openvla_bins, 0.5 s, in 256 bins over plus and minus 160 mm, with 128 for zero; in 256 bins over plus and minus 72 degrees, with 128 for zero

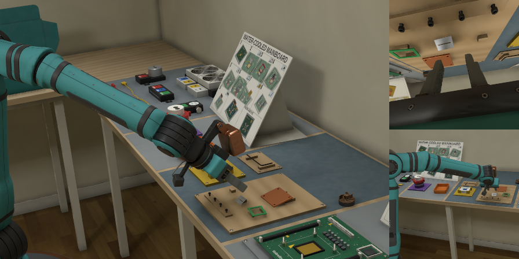R 107 136 1631, 69 54 49, -41 -26 87, 38. Camera 763, -8 -93 -35

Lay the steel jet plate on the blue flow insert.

128 129 127 128 128 128 88
